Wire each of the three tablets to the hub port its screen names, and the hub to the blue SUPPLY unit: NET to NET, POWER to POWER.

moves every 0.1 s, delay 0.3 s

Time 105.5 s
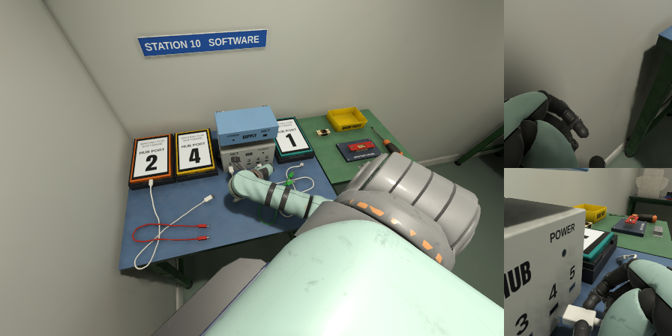C553 R514658372486575565596493529005t514526591i516550592m506538553e562619304 L442663234528580554595469496014t514479590i514442591m505463562e490602148 E456551

R496498499500508500500
R496498500500506500500
R498499502
R499499503
hold
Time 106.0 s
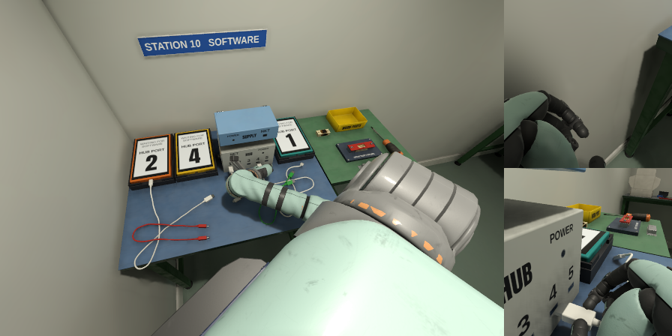C553 R513658372490575566597493522006t515526591i516549592m506538553e559620304 L442663234528580554595469496014t514479590i514442591m505463562e490602148 E456551

R500498501
hold
R499499501
hold
hold
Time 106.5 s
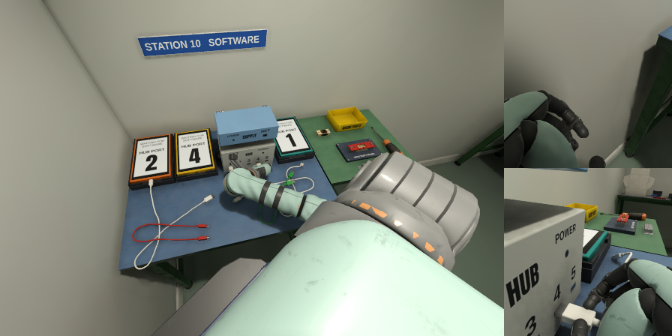C553 R513658373491575566597493521006t515526591i516549592m506538553e558620305 L442663234528579554595469496014t514479590i514442591m505463562e490602149 E456551

R500499500
hold
Rt503525484i505478481
R499499501t504527481i506476478
R499499502t504529480i507474477
R499499504t504529479
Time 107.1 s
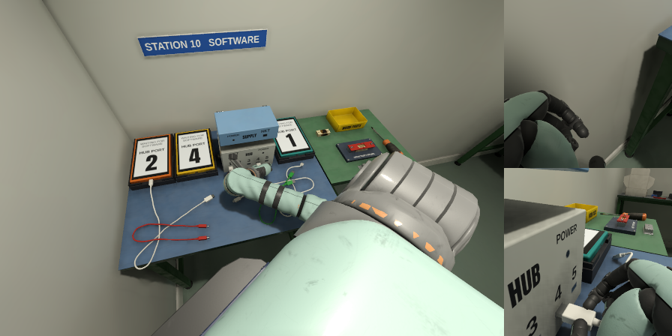C553 R513658373491575566597493521006t515526591i515549592m506538553e558620305 L442663234529580554595469496014t514479590i514442591m505463562e490602148 E456551

R499499505
R499499505
R499499506
R499499507
R498500507
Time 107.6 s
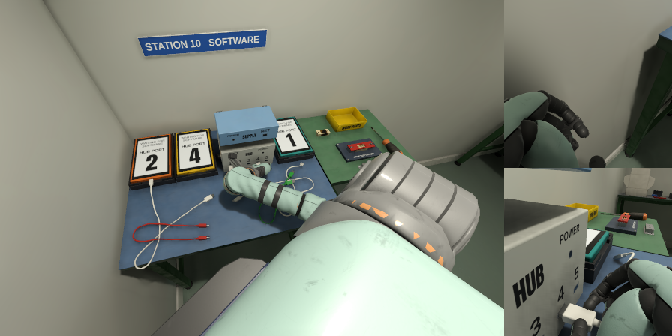C553 R513658374491575566598493521005t515526591i515550592m506538553e558620306 L442663234528579554595469496014t514479590i514442591m505463562e490602149 E456551

hold
hold
hold
R498500506
R498500508
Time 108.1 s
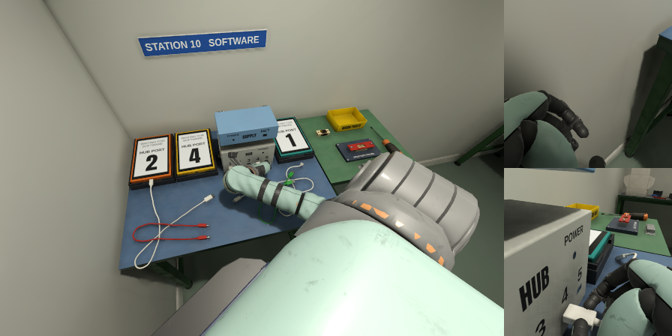C553 R512658375491575566598493521005t515526591i515550592m506538553e557619307 L442663234528579554595469496014t514479590i514442591m505463562e490602149 E456551

hold
hold
hold
R499500504t502516491i504484490e501498504
R500500501t501500500i500499500
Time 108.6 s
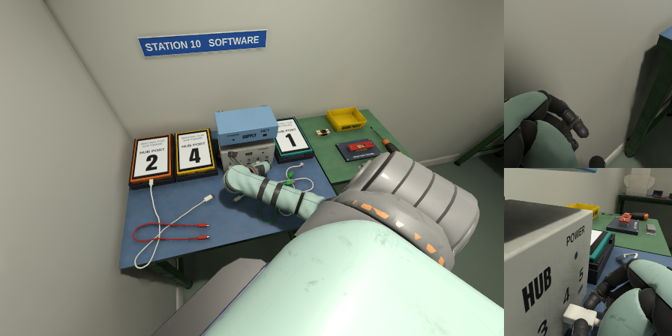C553 R512658376491575566598494521005t515526591i515550592m506538553e557619308 L442663234528579554595469496014t514479590i514442591m505463562e490602150 E456551

Rt500499500i500501500
Rt500498500i500502500
Rt500498500i500503500
R500497499t500497500i500503500
R501490495t499493500i499508499m500499504
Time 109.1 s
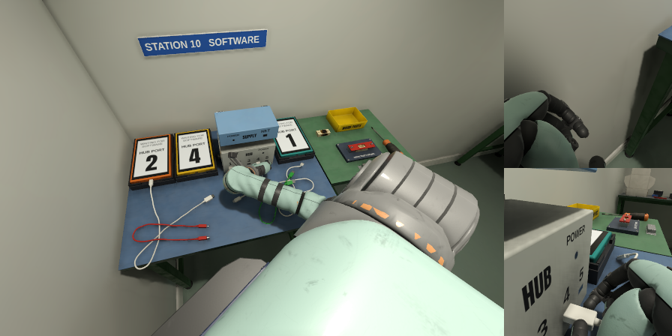C553 R513658375491575566597493521007t515525591i515551593m506538553e557619307 L442663234529579554595469496014t514479590i514442591m505463562e490602148 E456551

R501482491t499496499i499506499m500498506
R501474489m500498506
R501466488t500501500m500500505
R500459489m500501504e495507485
R499455490e480515469
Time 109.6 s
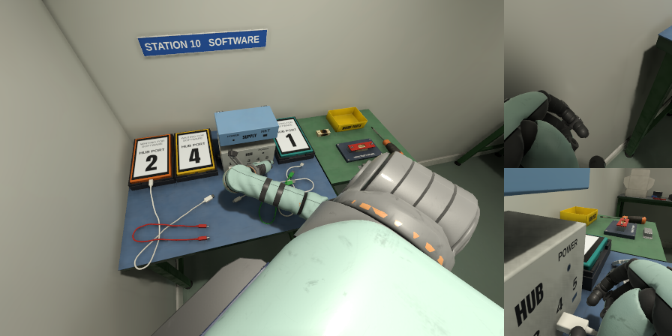C553 R513653372491575566597493521016t514519591i514558592m506536557e559619306 L442663234529580554595469496014t514479590i514442591m505463562e490602148 E456551

R500455491e471515465
R501458493e474509479
R500464496e479504491
R500472499e480503494
R500484500e487501496
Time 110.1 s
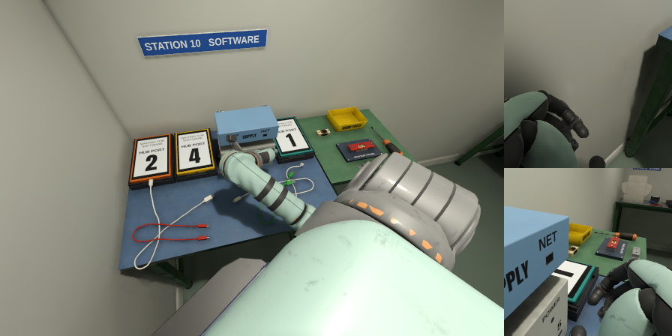C553 R514628366490575565597494522016t514520591i514559592m506537562e551624293 L442663234529579554595469496014t514479590i514442591m505463562e490602149 E456551

R500494500e496500499
hold
hold
hold
hold
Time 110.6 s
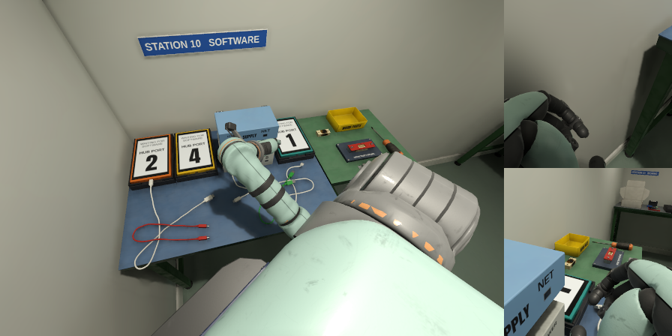C553 R514620366491575566597493521016t514520591i514559592m506537562e545625291 L442663234529579554595469496014t514479590i514442591m505463562e490602148 E456551

hold
R500499500
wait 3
R498497502502499499500
R495491507507496496500e505499508
R488482513513492494500e509497514
R480474517519487492500e515493522
R470469518524480490500e521489529
R458468515528473490500e526485534
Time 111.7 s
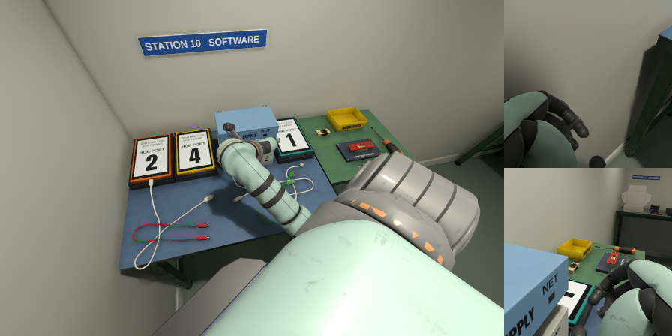C553 R513618367491572569597489523016t514520591i514559592m506537562e546625293 L442662234529579554595469496014t514479590i514442591m505463562e490602149 E456551

R446472508529466490500e529479538
R438483497527458490500e532473540
R437502484520452490500e534467540
R446525472511449489500e534460540
R463547464500449487500e534454537
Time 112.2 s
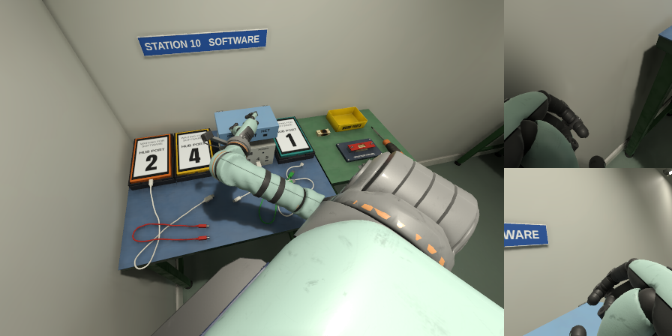C553 R492602376467538587576456548016t514520591i514559592m506537562e557618309 L442663234529579554595469496014t514479590i514442591m505463562e490602148 E456551

R487564462489452483500e532451533
R513572465481459479500e530449527
R534571470475469477500e525450522
R549563477473478477500e519453517
R556551483475486478500e516458512
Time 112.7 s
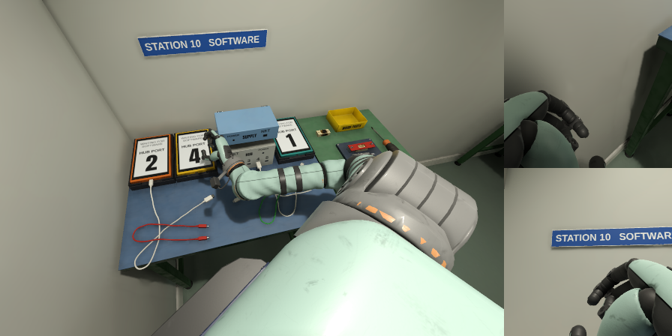C553 R467624357415546525493443582016t514520591i514559592m506537562e577592331 L442663234529580554595469496014t514479590i514442591m505463562e490602148 E456551

R553536488479492481500e512465508
R541523492484496485500e507475505
R525512495490498490500e504484503
R510504498e501493502
R502500500
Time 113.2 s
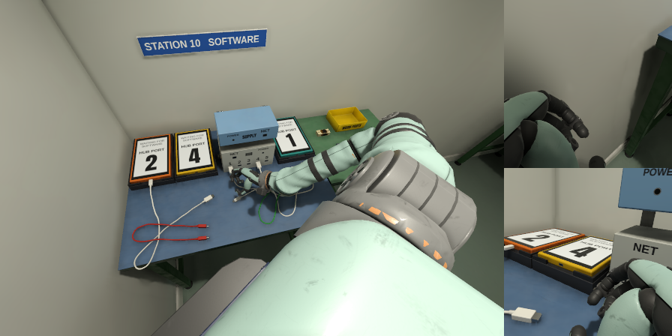C553 R494654345437573474454492588016t514520591i514559592m506537562e585573336 L442662234528580554595469496014t514479590i514442591m505463562e490602148 E456551

hold
hold
hold
hold
R499499499
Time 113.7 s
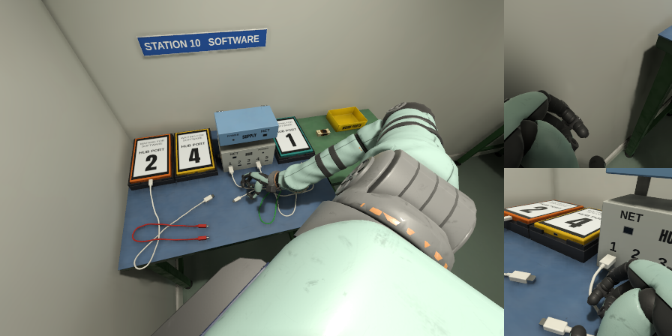C553 R499656344442575469453500588016t514520591i514559592m506537562e585571337 L442662234528580554595469496014t514479590i514442591m505463562e490602148 E456551

hold
R499498499
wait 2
R492503497500497500500t500502500i500498500
R485507494500495500500t500504499i500496499
R485509494500494499500t500501500i500499500
R488511495501495499500t501504498i501495498
R493511497t500499500i500501500
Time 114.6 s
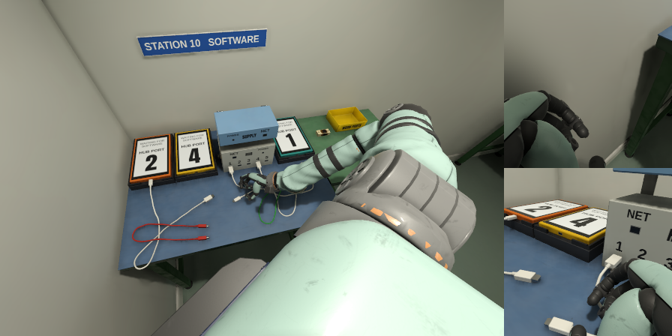C553 R497657343443575467450500587014t514521591i514558592m506537562e584572337 L442662234528580554595469496014t514479590i514442591m505463562e489602148 E456551

R496509498500499500500
R498506499
R500505499
hold
R499499500
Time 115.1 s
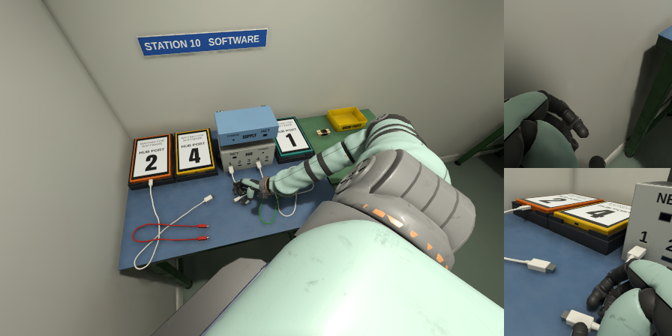C553 R492664341445576464445500583013t514522590i514557591m506537562e580579337 L442662234528580554595469496014t514479590i514442591m505463562e490602148 E456551

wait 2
Rt500505500i500496500
hold
Ri500496500
Ri500496500
Ri501496500
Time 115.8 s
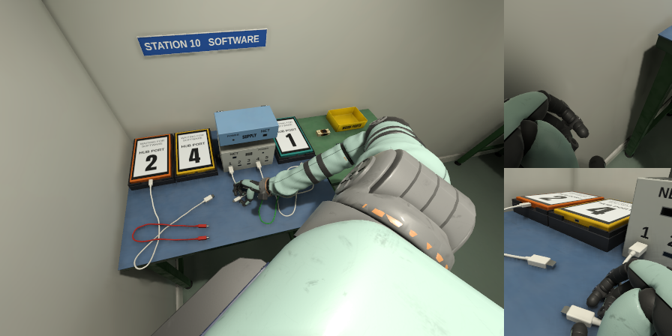C553 R492664341446576464445500584009t515524590i515555591m506537562e580580337 L442662234528580554595469496014t514479590i514442591m505463562e490602148 E456551

Rt500502500i501495500
Rt500502500i501495500
Rt500498500i499500500
Rt501505497i501495496m500500499
Rt501513493i502488492m500500497
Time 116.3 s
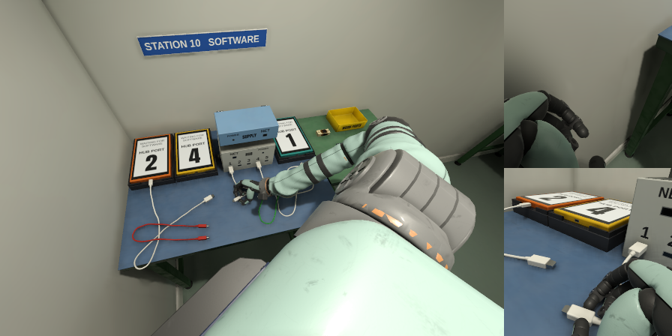C553 R492664341445576464445500584004t515527590i516549592m506537562e580580337 L442662234528580554595469496014t514479590i514442591m505463562e490602148 E456551

Rt502515492i503487492
Rt501511495i501490494m500500497
R499497500t501508497i500491496m500500497
R499493500i501492496
R500489499i500492496m500500497
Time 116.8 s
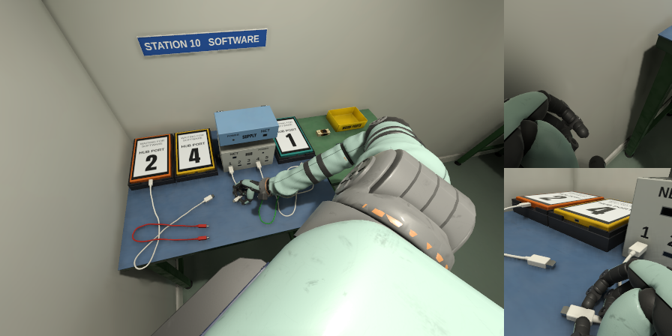C553 R492665341445576464445500584003t515528590i516549591m506537559e580580337 L442662234528580554595469496014t514479590i514442591m505463562e490602148 E456551

R500485499
R499487499
Rm500500498
hold
R499498500
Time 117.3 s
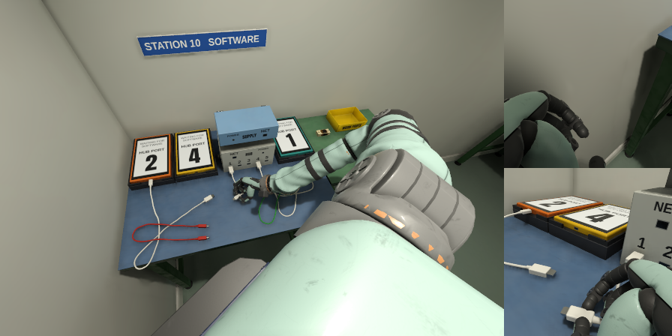C553 R492659341445576464445500584003t515528590i516548592m506537555e580575339 L442662234528580554595469496014t514479590i514442591m505463562e490602148 E456551

hold
R497497500500502500500
R494494501500505500500
R493493501500508500500
R493494500501511500500
R491494500501514500500
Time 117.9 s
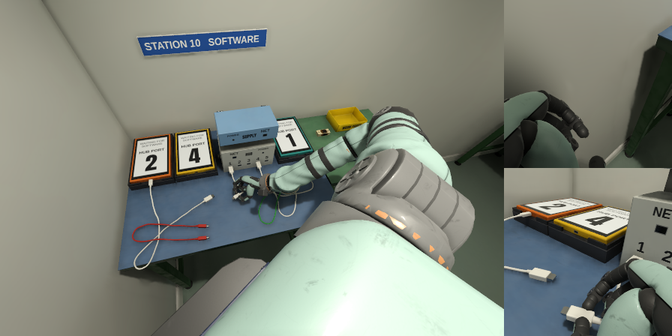C553 R491658341445576465447500585003t515528590i516548592m506537553e579574340 L442662234528580554595469496014t514479590i514442591m505463562e490602148 E456551

R490494500501516500500
R489495500501517500500
R489496500501517500500
R489496500501517500500t501509496i501491495m500501499
R488496500501518500500t501508496i501492495
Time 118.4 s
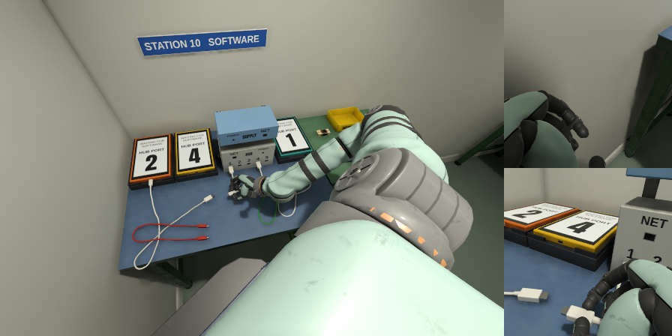C553 R487656342437576481470499595003t515528590i516548592m506537553e575577341 L442662234528580554595469496014t514479590i514442591m505463562e490602148 E456551

R488497500501518500500
R488497500501517500500t501510495i501490494
R488498500501517500500t501509496i501491495
R488498500501518500500
R488498501501518500500t500508496
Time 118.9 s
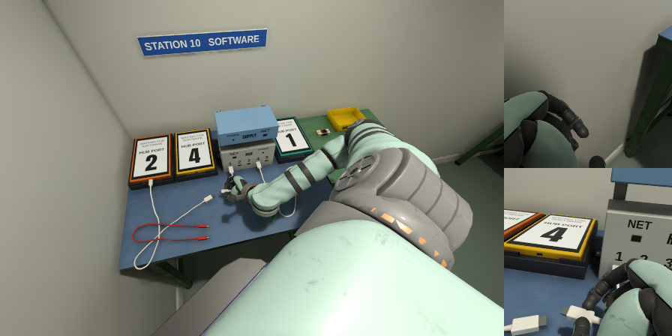C553 R481654343435576504503498600003t515528590i516548592m506538553e568588339 L442662234528580554595469496014t514479590i514442591m505463562e490602148 E456551

R488498501501517500500t501510495i501490494
R488498501501517500500t501508496i500492495
R488499501501518499500t501510495i499491494
R488499501501518499500t502509496i498492495
R488499501501518500500t502510495i500489493
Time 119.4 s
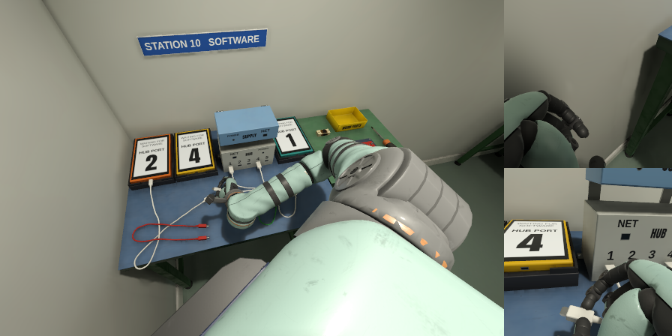C553 R475654345439575524533497594003t514528590i518548592m506538552e558597336 L442662234528580554595469496014t514479590i514442591m505463562e490602148 E456551

R488499502501517500500i501490494
R488499503501517499500t502508497i499492496e466503496
R488499503501518499500t502509496i497492495e465500497
R488500503500518499500t503510495i501489493e466500496
R488500503500517499500t502512494i502487492e467499496
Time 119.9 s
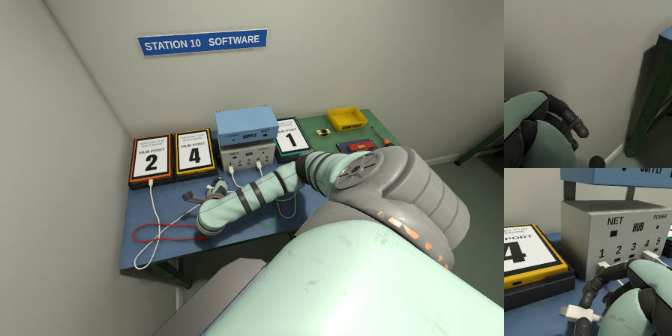C553 R469654346453575546565495576003t514528590i518548592m506538552e538605332 L442662234528580554595469496014t514479590i514442591m505463562e490602148 E456551

R488499504501517500500t502514492i503486490e468497495
R489500505500517500500t503516491i504484489e468495494
R490500506500517499500t503514492i503486490e469495492
R490500506500517499500t503516491i503484489
R490500506500516500500t503518490i504483487
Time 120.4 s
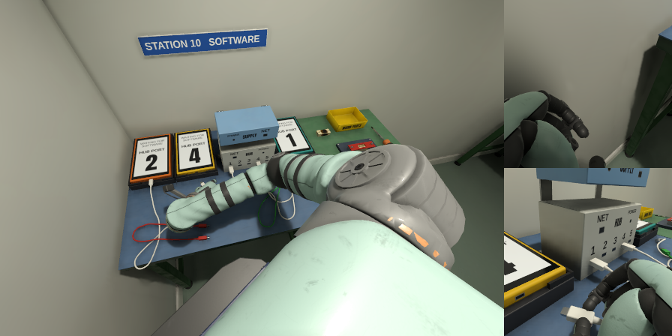C553 R463655349471575560587493550003t514528590i516549592m506538552e520604329 L442662234529580554595469496014t514479590i514442591m505463562e490602148 E456551

R491500507500514500500t503516491i504484489
R492500508501512500500t502515492
R493501510500508500500t503516491
R494502513500503500500t503518490i504483487
R496501511
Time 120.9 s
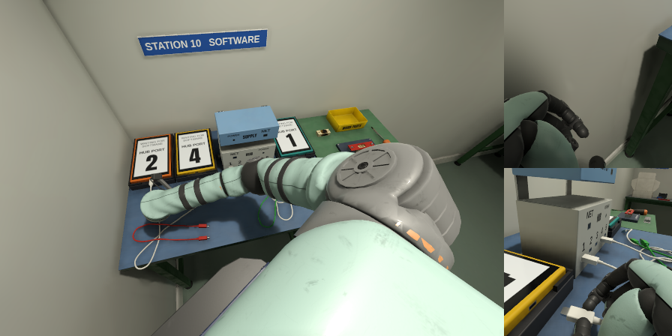C553 R458656353492575566597492521003t514528590i515549592m506538552e505602322 L442663234529580554595469496014t514479590i514442591m505463562e490602148 E456551

hold
R500499501t503516491i504484489
Rt502512494i502488492
Rt502507497i502491495m500500499
hold
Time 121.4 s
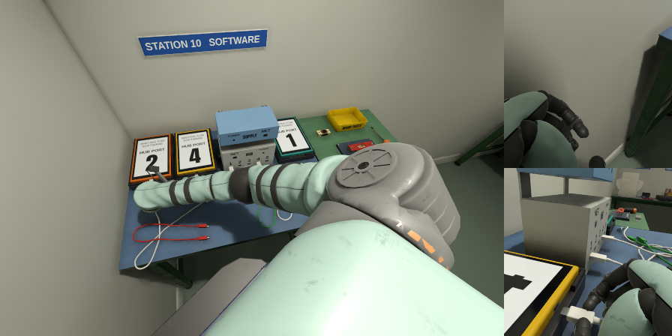C553 R456657358495575566598492516003t513528590i515549592m506538552e502603318 L442663234529579554595469496014t514479590i514442591m505463562e490602148 E456551

hold
Rm500500501
hold
hold
R501498500497502499500
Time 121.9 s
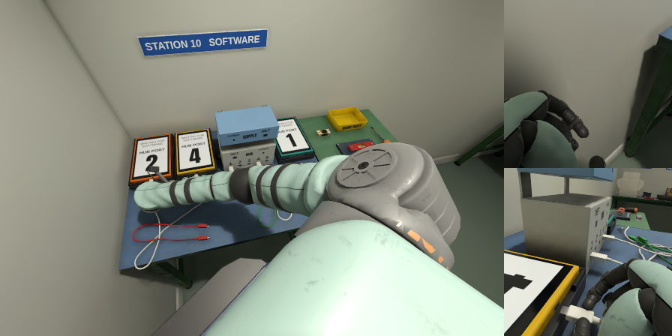C553 R456657358495575566598492517003t514528590i517548592m506538552e502603318 L442663234529579554595469496014t514479590i514442591m505463562e490602148 E456551

R501498501494505498500
R500498502493506498500
R500498502493505499500
R500498501496503500500
hold
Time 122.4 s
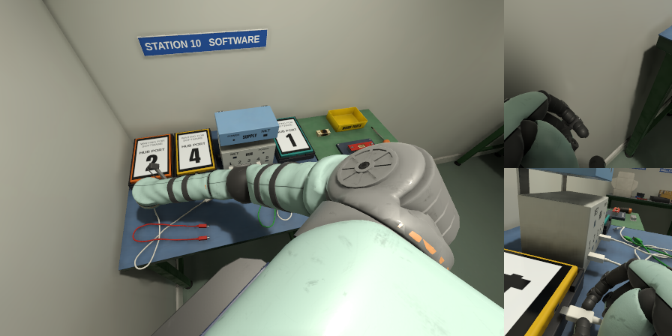C553 R456657358501580561599491511003t514528590i516548592m506538553e499601318 L442663234529579554595469496014t514479590i514442591m505463562e490602148 E456551

hold
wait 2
R502499500
hold
hold
R501498500
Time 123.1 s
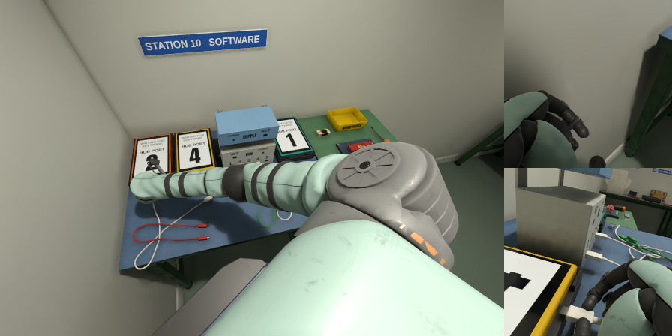C553 R456657358502582558599491509003t514528590i516548592m506538553e498600318 L442663234529579554595469496014t514479590i514442591m505463562e490602148 E456551

hold
hold
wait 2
R500498501
R499499502
R500499502
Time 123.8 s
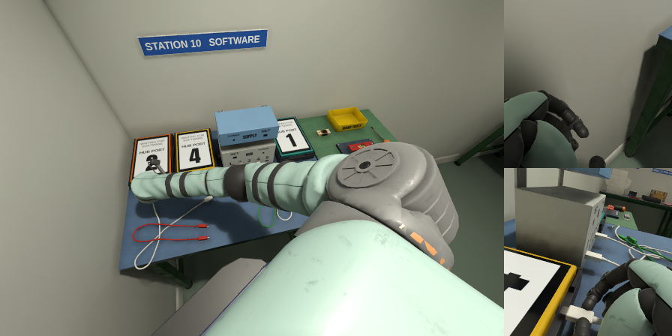C553 R456657359502582558599491509003t514528590i516548592m506538553e499600318 L442663234529579554595469496014t514479590i514442591m505463562e490602148 E456551

R500498502
hold
Rt502509496i501491494
Rt502510495i501489493
Rt502507497i501491495
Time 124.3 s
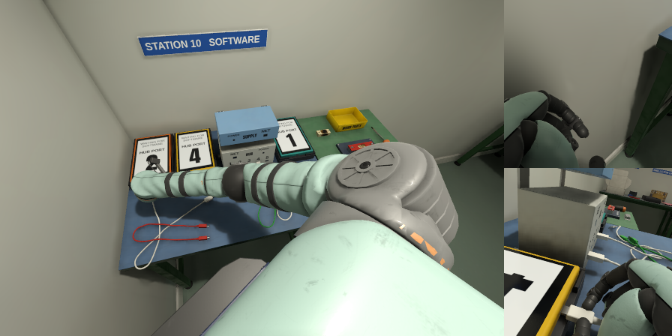C553 R456657360502582558599491509003t514528590i516548592m506538553e498600318 L442663234529579554595469496014t514479590i514442591m505463562e490602149 E456551

hold
Rt501509496i499490494
Rt502511495i500489493
Rt502509496i501491494
Rt502508496
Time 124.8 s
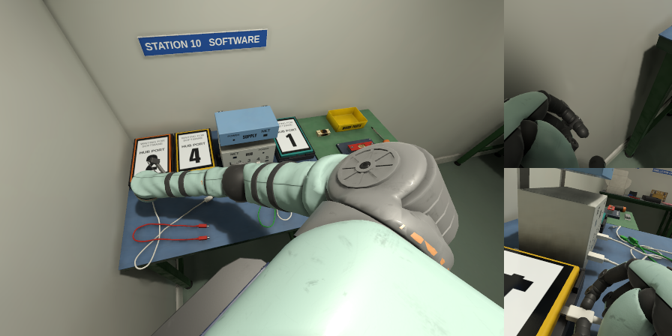C553 R456657360502582558599491509003t514528590i517548592m506538553e498600318 L442663234529579554595469496014t514479590i514442591m505463562e490602148 E456551

R501499499
R502499497t502510496i500490494
R502499497t501508497i498492496
R501499498
Rt503508496
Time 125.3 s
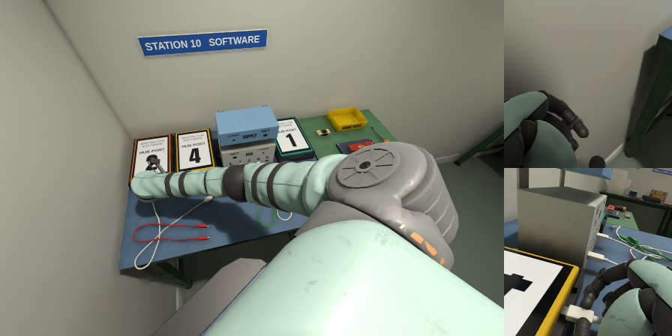C553 R456657359502582558599491509003t514528590i521547591m506538553e499600318 L442663234529579554595469496014t514479590i514442591m505463562e490602148 E456551

Ri500492494
hold
hold
hold
hold
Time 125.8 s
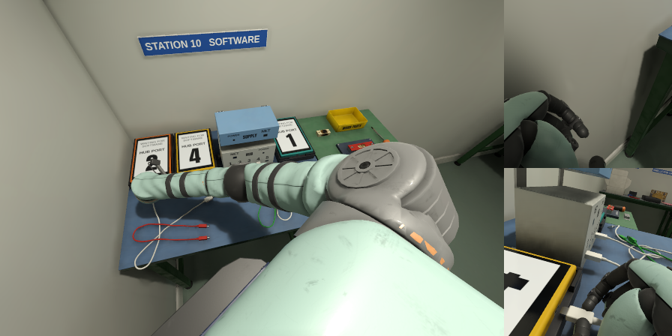C553 R457657359502582558599491509003t514527590i517548592m506538553e499600318 L442663234529579554595469496014t514479590i514442591m505463562e490602148 E456551

R500498500500500502500
R500498501499500503500
R501499501499500502500
R500499501
R500499502
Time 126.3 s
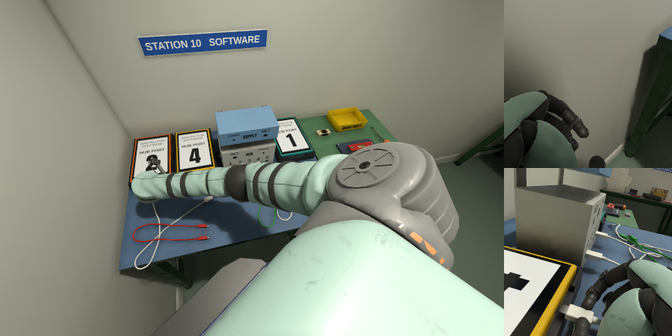C553 R456657359500582557599493509003t515527590i517548591m506538553e500601319 L442663234529579554595469496014t514479590i514442591m505463562e490602148 E456551

R500499502
hold
hold
hold
hold
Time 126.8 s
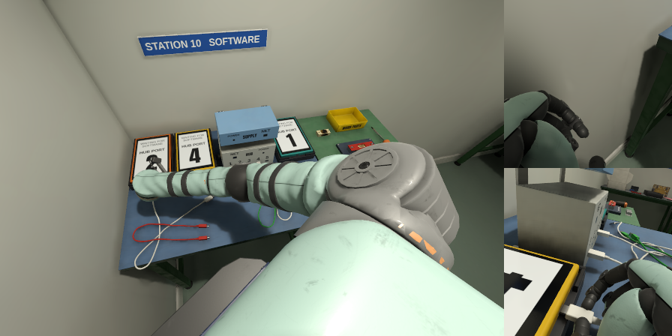C553 R456658360500582557599494509003t515527590i517548591m506538553e500601319 L442663234529579554595469496014t514479590i514442591m505463562e490602149 E456551

hold
R500498499
R500498498
R501499497
R501499497
Ri500492496
hold
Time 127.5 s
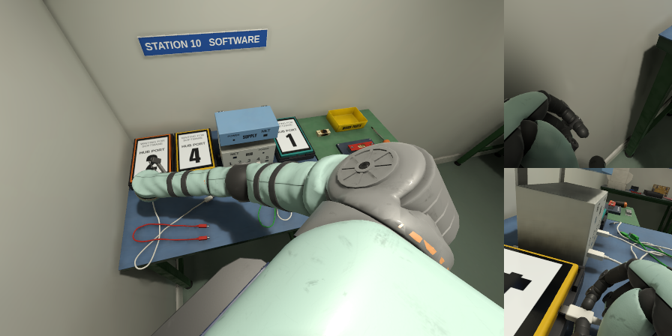C553 R456657359500582557599494509003t514527590i517548591m506538553e500601319 L442663234529579554595469496014t514479590i514442591m505463562e490602148 E456551

hold
R500498500499500500500
R500498502498500500500
R500498503498500499500
R499498503498500499500
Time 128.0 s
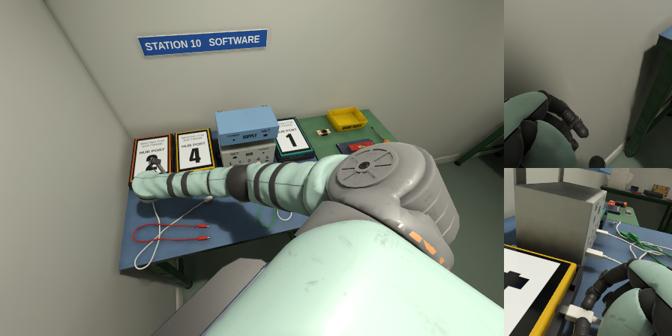C553 R456657359500582557599494509003t514527590i518548592m506538553e500601319 L442663234529579554595469496014t514479590i514442591m505463562e490602148 E456551

hold
Rt502509496i500491495
Rt502511495i500489493
Rt502513494i500488492
Rt503514493i501486491
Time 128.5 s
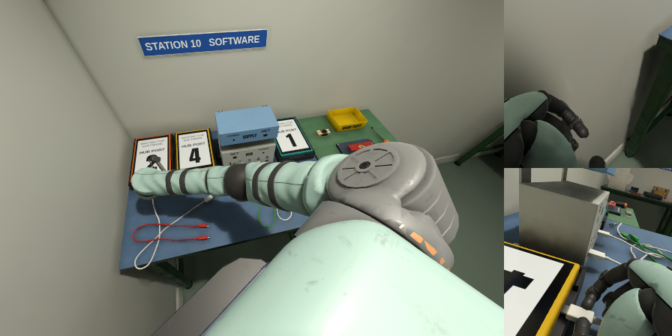C553 R456657360501584554599493510003t514528590i518548592m506538553e499600319 L442663234529579554595469496014t514479590i514442591m505463562e490602149 E456551

Rt503516491i501485489
Rt503513493i501487491
Rt503510495i502490494m500500499
R501499501500500501500t503513493i502487491
R500499502499500502500t503518489i501483487m500499500
